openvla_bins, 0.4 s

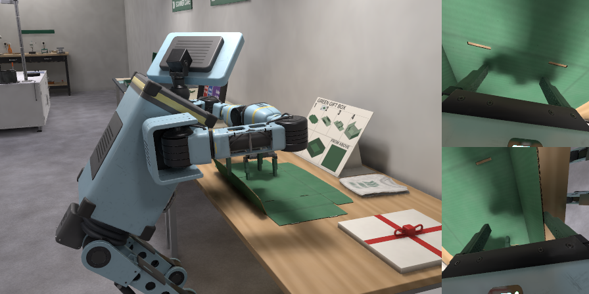R 90 86 1598, 5 96 29, -95 13 -28, 110. L 167 116 1739, 8 99 8, 94 -10 32, 110. Base. Camera 1404, -1 -96 -27

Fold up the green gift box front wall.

128 128 128 128 128 128 255 128 127 128 128 128 128 117 128 128 128
